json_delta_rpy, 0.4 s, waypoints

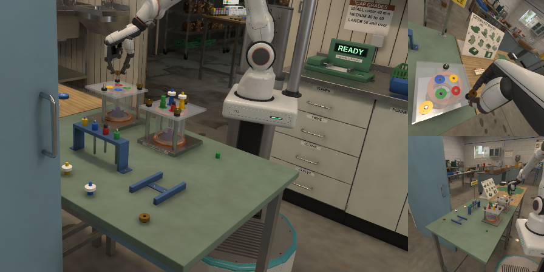R 174 -569 196, -1 -1 -100, 43 -90 0, 10, tips 22 44 176, 22 87 178, 9 64 89, -14 61 80, -31 59 73. Base. Camera 1745 91 611, -92 -16 -37, -21 97 11

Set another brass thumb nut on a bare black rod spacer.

{"arm": {"position": {"x": 0.0, "y": 0.0, "z": -4.0}, "rotation": {"roll": 0.3, "pitch": 0.4, "yaw": -0.5}, "grip": 0.00, "thumb": {"thumb_x": 0.8, "thumb_y": 9.1, "thumb_z": -2.4}, "index": {"index_x": 1.5, "index_y": -9.4, "index_z": -2.3}, "middle": {"middle_x": -0.1, "middle_y": -0.4, "middle_z": 0.2}, "ring": {"ring_x": -0.4, "ring_y": -0.2, "ring_z": -0.1}, "little": {"little_x": 0.8, "little_y": -0.1, "little_z": 0.6}}, "base": {"forward": 0.6, "left": 0.0, "turn_left": 0.0}}
